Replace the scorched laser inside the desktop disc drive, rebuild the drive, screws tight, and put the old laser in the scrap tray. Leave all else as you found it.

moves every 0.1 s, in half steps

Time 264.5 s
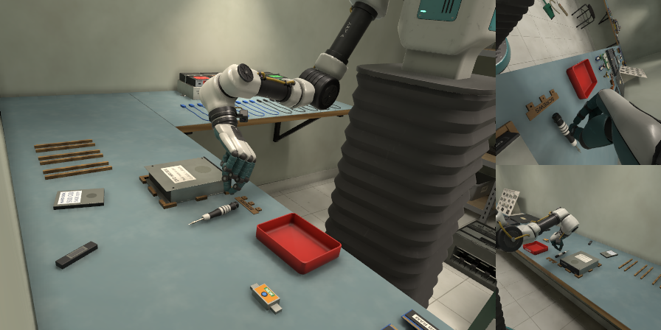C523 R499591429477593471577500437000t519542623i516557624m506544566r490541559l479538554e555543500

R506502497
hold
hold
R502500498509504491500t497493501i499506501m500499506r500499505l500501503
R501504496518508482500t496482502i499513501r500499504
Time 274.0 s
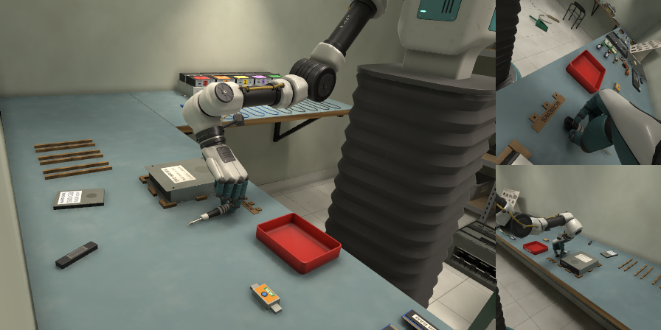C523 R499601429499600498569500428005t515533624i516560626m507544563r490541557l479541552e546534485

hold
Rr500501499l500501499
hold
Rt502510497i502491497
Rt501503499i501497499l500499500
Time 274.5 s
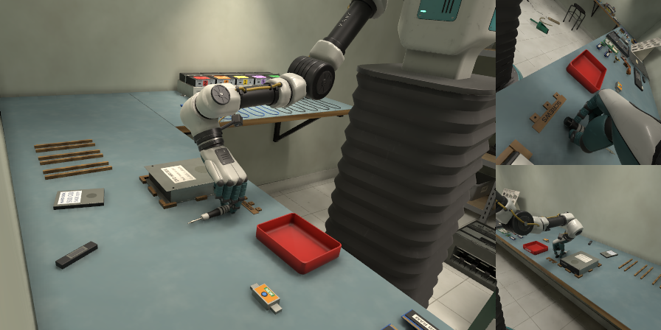C523 R499602429500600500569500428005t515533624i516560626m507545563r490543556l478542551e545534484

Rt500499500i500501500r500499501l500499501
Rt500497500i499503500
Rt500496500i499505500
Rt500493500i499510500m500499505r500499504l501498502
Rt500492500i499510500m500499504l501498505
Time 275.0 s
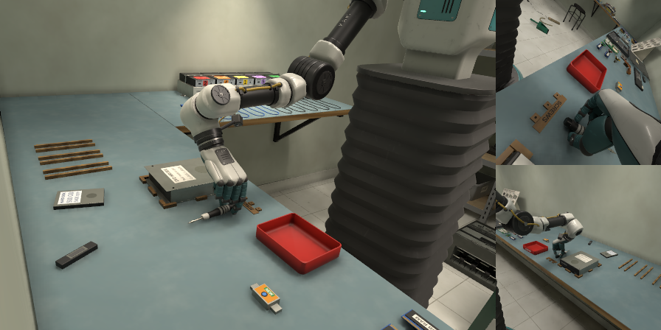C523 R499602429500600500569500428014t515527624i515566625m507544565r490541559l478540553e545534484

Rt500493500i499509500m500499507r500499507l501499505
hold
Rt501497500i500503500m500501504r500500504
Rt501502500i501500500m500500505l500500503
Rt501508499i501494499m500500502l500500501
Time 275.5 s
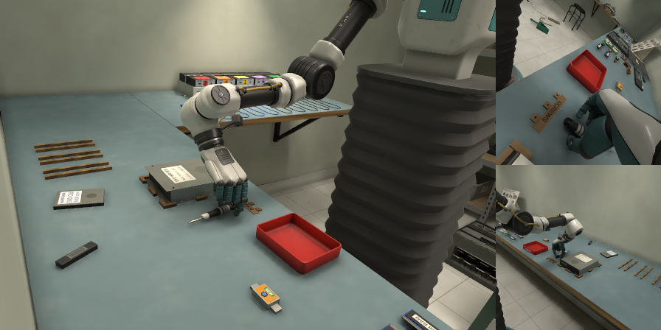C523 R499602429500600500569500428021t515522624i515572625m507544573r490540565l479539558e545534484

Rt501513498i502489498m500500498r500500497l500501498
R502494500t500512498i501489498m500500497l501501497
R502474500m500500497r500500497
R502454500t500503500i500498500m500500497r500500497l501501498
R502444500t501501500i500499500m500500497l500500498
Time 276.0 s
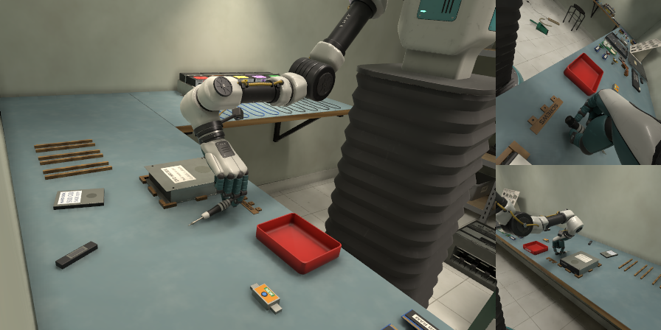C523 R499596429500600500569500428006t515533623i516563624m507544568r490540561l479541555e546535485

R504446501t501500500i499500500m500500497r500500497l500500498
R504466501i499500501r500501498
R502484500t499499501i499501501m499500500r500501500
Ri500501501m500500502r500501502l500500502
Rt499495501i500502500m500500503
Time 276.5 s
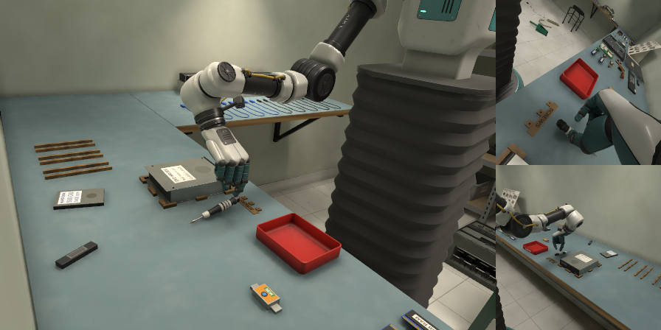C523 R499590429500600500569500428008t515531624i515565625m507544567r490541560l479540554e546535486

Rt500493500i500504500m500501505r500500504l500500504
Rt500494500
Rm500501503
Rm500500502r499500502l500500501
hold
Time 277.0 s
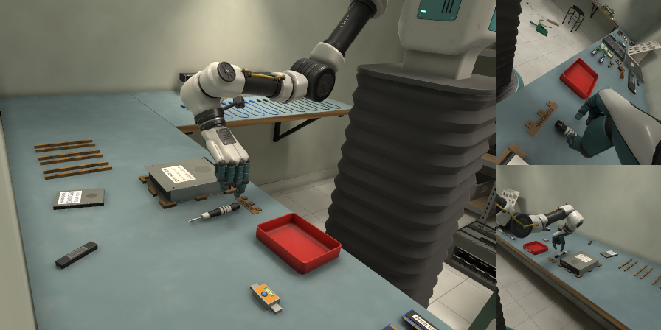C523 R499590429500600500569500428017t515525624i515569625m507544573r490541564l478540558e546535486

Rm500500501l500499501
R502502498m500500501r500499501
R504528499500506500500
R506546499500510500500l501500501
R506532501500508500500
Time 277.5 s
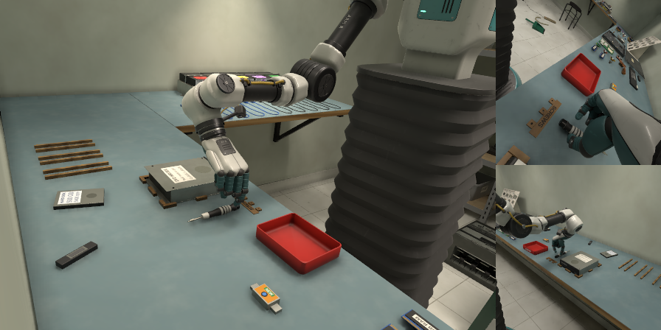C523 R500597429500600500566500425017t515525624i515569625m507544574r490540566l479539559e547536486

R504506499
hold
hold
R504498501
R506506501500502500500
R506516501502504500500
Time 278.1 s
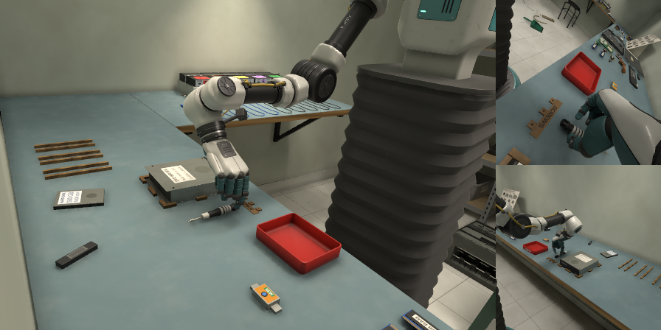C523 R500598429500600500565500424017t515525624i515569625m507544574r490540566l479539560e547536486

R506518501502504500500
R504514499
R504508499
R502502498
hold
Rt500503500i500498500
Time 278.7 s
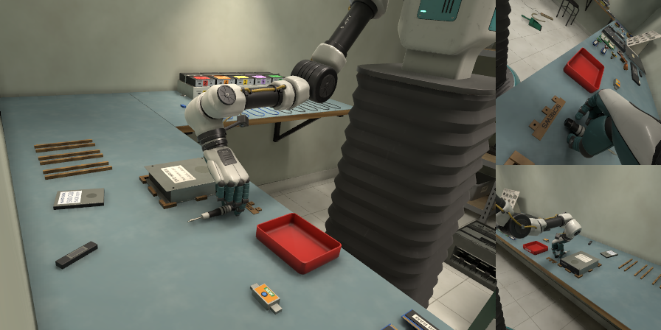C523 R501602429500600500564500423017t515525624i515568625m507544574r490540566l479539560e547536485

Rt501507499i501494499m500499498r500500498l500500498
Rt501511498i501490498m500500497r500500497
Rt501508498i501493498m500500497l501500497
Rt500503500i500498500m500500497r500500497
Rt499496501i499504501m500500497r500500497l501500498
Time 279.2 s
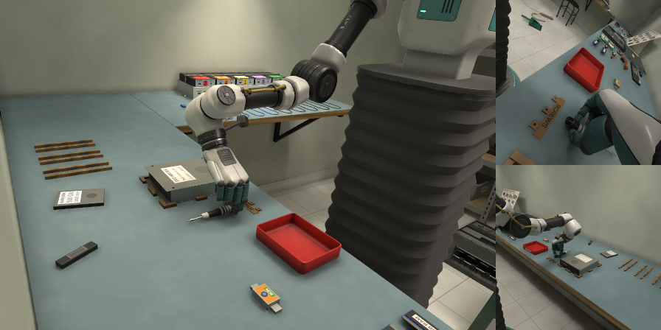C523 R500602429500600500564500423006t516532623i516562624m507544570r490540563l479540557e547536485

Rm500500499r500501498l500501499
Rt499498501i499502501m500500501r500501500
Rm500500502r500501502l500500501
Rm499500502r500500502l500499502
Rt500501500i500499500m499500502r500500502
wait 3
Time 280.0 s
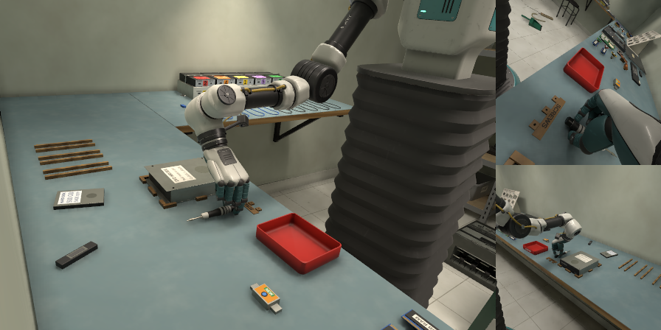C523 R501602429500600500564500423009t515530624i515564625m506543571r490541564l478539557e547536485

R504494501495500505500m500500501
R504488501493500509500
R504480502488500515500
R504474502486500516500
R506478503488500515500t500505500i500496500m500500502r500500502l500500502
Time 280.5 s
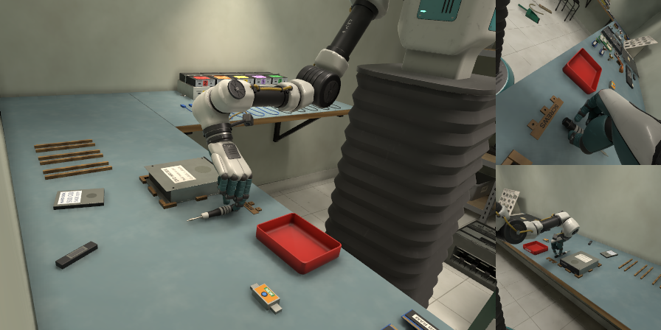C523 R501599429491599493564500423009t515530624i515564625m506543572r490541564l478539557e552540491

hold
Ri500496500
R500498498500500500500t500504500i501496500
Rt500504500i501496500
Rt499504500i500496500
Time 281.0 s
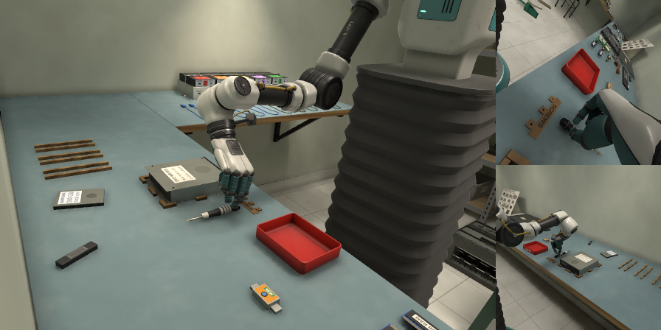C523 R500597428488599490564500423000t515537624i516558625m506543574r490541566l478539559e554542493

Rt500504500i500496500
Rt500501500i500499500
R502494498507502491500t500486500i499513500
R501492496519506478500t500485500
R499492494517506478500
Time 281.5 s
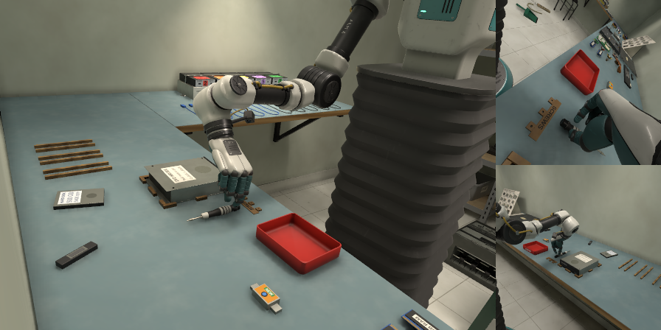C523 R501597429495600496562500422009t515530625i516564625m506543574r490541566l478539559e551539489

R501496496
R504500501502500498500
R504500501
hold
R502498498
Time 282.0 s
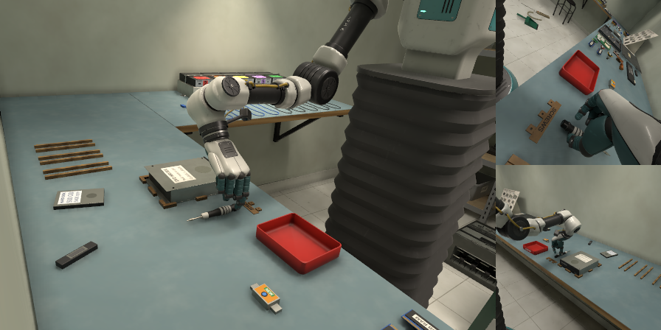C523 R501597428500600500562500421016t515525624i515568625m506543574r490541566l478539559e549537487

hold
hold
R502506500
R504516501
R504516501
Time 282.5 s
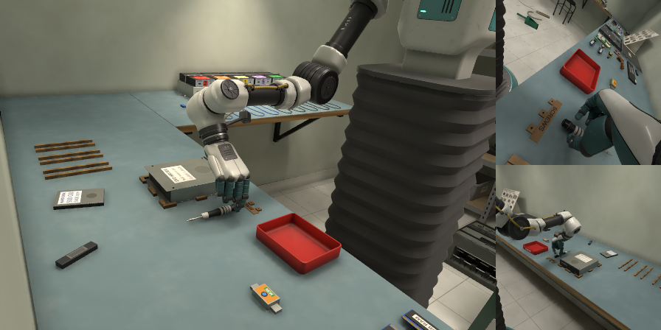C523 R501600428500600500561500421016t515525624i515568625m506543574r490541566l478539559e549537487

R502510500
R502506500
hold
hold
R502498500
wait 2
Rt500506500i500495500
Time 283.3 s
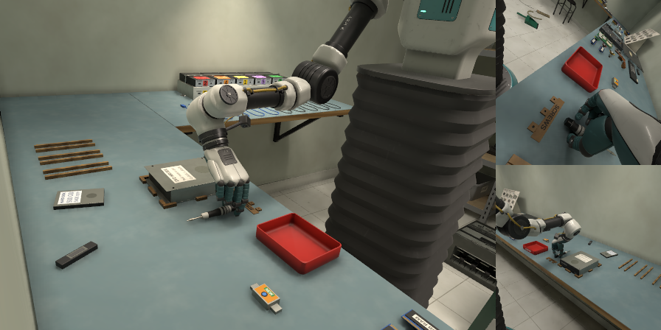C523 R501602428500600500562500421016t515525624i515568625m506543574r490541566l478539559e548537486

hold
Ri500495500
Rt500505500i500494500
Rt500504500i501494500
Rt500504500i501493500
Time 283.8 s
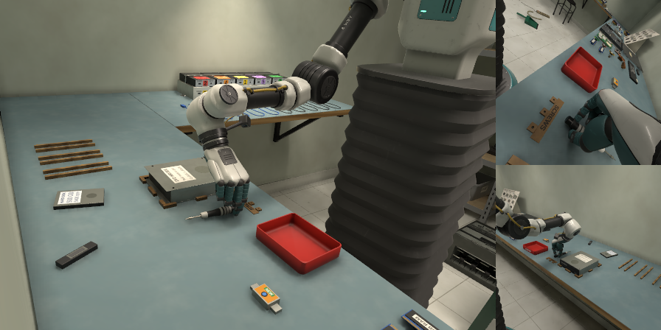C523 R501601428500600500562500421006t515533625i515563626m506543574r490541566l478539559e548537486

Rt500501500i501495499
Rt500504498i501493497m500500499r500500499l501500499
Rt500505498m500500497r500500497l501500498
Rt500508498i500493498l501500497
Rt501507499m500500497r500500497
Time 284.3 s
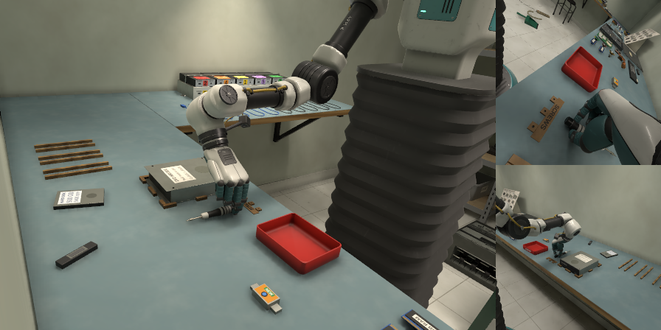C523 R501602428500600500562500421005t515533624i516561625m506543572r490541563l479539557e548537486

Rm500500497l500501498
hold
R502496498t501506499i501494499r500501499
R504494501498500504500
R504490501493500507500t501505499i501495499
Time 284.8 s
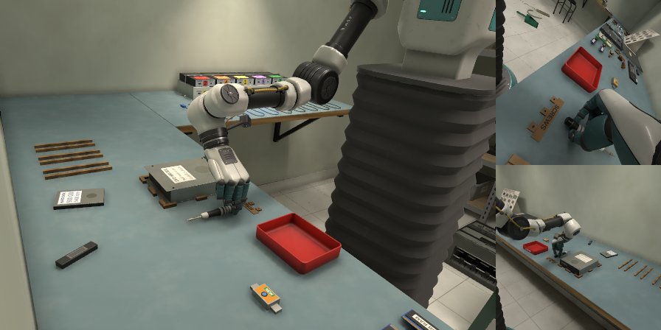C523 R501601428498600499562500421005t515533625i516561626m506544569r490541561l479540555e549537487

R504486501493500511500m500500501r500500501l500499501
R504484501493500509500
hold
Rm500500501
hold
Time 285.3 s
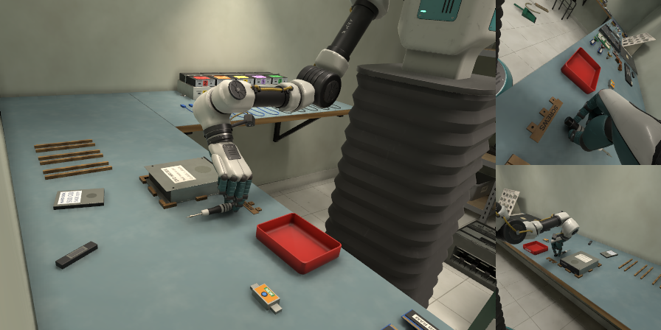C523 R501599428494600495562500421005t515533625i516561626m506543570r490541562l478539556e552540490

Rr500500501
R502494500498500504500t501504499i500495499m500500501
R502486500493500509500l501500501
R504480501490500515500
R504476501488500517500
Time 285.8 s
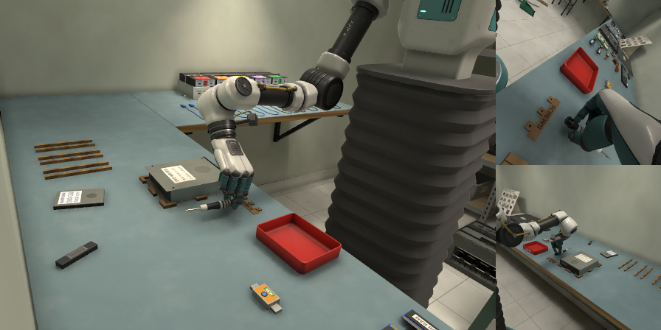C523 R500597428486598489561500421006t516532625i515561626m506543571r490541563l479539557e554542493

R502476498486500518500t500504499i501496499m500500501
R500474498485500520500r500499501
R498474498483500522500
R498474498483500522500
R497476496483500520500
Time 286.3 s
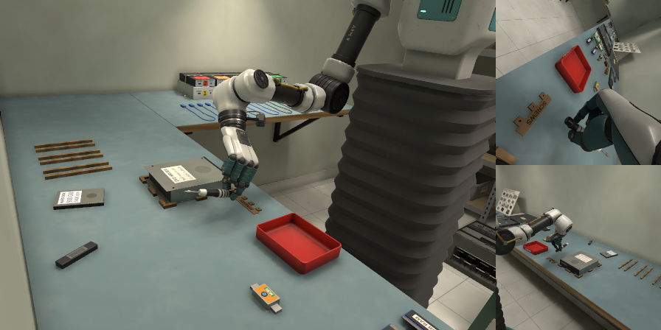C523 R499591427468592476561500421006t515532625i516561626m506543572r490540564l479539557e561546500

R497476496483500520500
R495476493483500522500
R493478493483500522500
R493480491485500520500
R493484493488500517500
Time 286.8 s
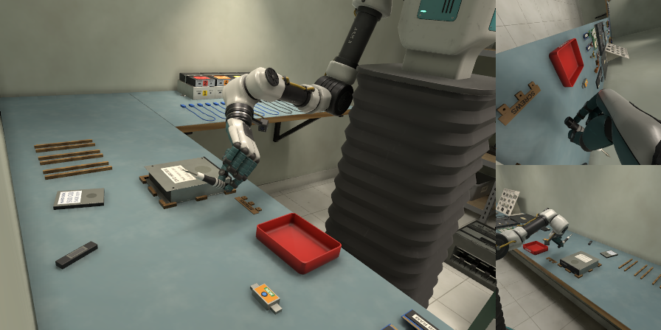C523 R496585425452580463561500421006t515532625i516561626m506543572r490540564l479539557e566548505

R495486493488500515500
R495488495490500513500
R499490496493500509500
hold
hold
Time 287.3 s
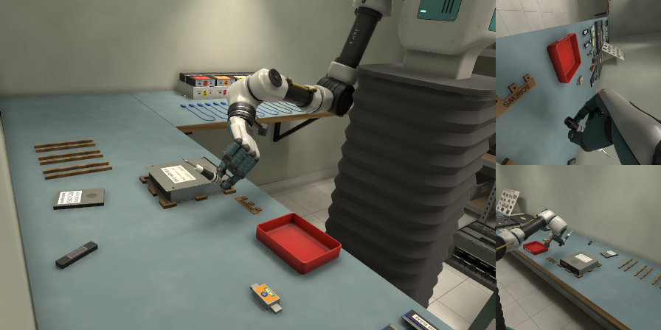C523 R495583424446573458561500421006t515532625i516561626m506543572r490540564l479539557e568549507

hold
Rl500500501
R502500500502500498500
R507508505510500487500
R515516508519500476500
R517524510526500467500
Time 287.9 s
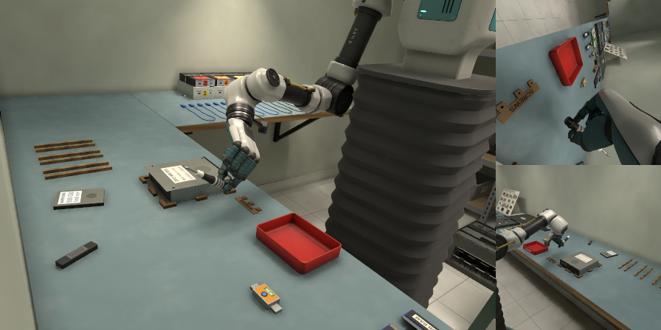C523 R497586425453581463561500421006t515532625i516561626m506543572r490540564l479539558e566548505

R515528510529500465500
R511530507529500465500
R509532505527500465500
R506532503526500467500
R504532502524500471500
